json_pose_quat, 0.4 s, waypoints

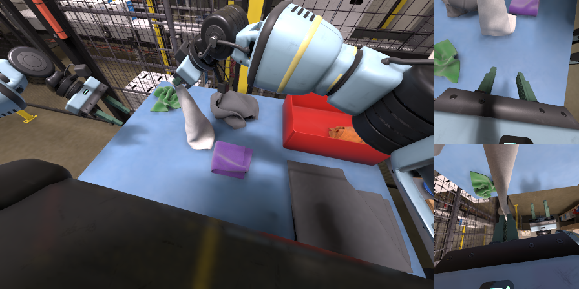R 548 232 262, 22 71 -67, -97 12 -19, 3. L 457 424 154, 16 -60 -79, -99 -8 -13, 44. Base. Head 14 54. Camera 184 18 500, 56 14 -81, 25 -97 0
{"right": {"position": [0.548, 0.232, 0.262], "rotation": [0.355, -0.634, 0.659, 0.197], "gripper": 0.003}, "left": {"position": [0.457, 0.424, 0.154], "rotation": [0.170, 0.681, -0.656, 0.278], "gripper": 0.044}, "base": [0.000, 0.000, 0.000], "head": [0.251, 0.951]}

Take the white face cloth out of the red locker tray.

{"right": {"position": [0.577, 0.239, 0.200], "rotation": [0.375, -0.609, 0.690, 0.112], "gripper": 0.000}, "left": {"position": [0.418, 0.406, 0.143], "rotation": [-0.006, 0.777, -0.602, 0.185]}}
